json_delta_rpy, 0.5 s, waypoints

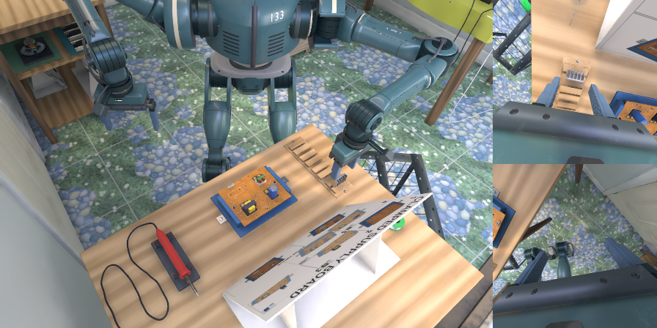R 396 -312 196, 0 0 -100, 0 -100 0, 110. L 445 251 79, 0 0 -100, 58 -81 0, 56. Base. Camera 1014 -29 852, -60 1 -80, 0 100 1

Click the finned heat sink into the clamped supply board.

{"right": {"position": {"x": -0.1, "y": -0.1, "z": -0.1}}, "left": {"position": {"x": 1.1, "y": 0.6, "z": -47.4}, "rotation": {"roll": -0.1, "pitch": -0.1, "yaw": 0.2}}, "base": {"forward": -0.2, "left": -0.1, "turn_left": 0.0}}
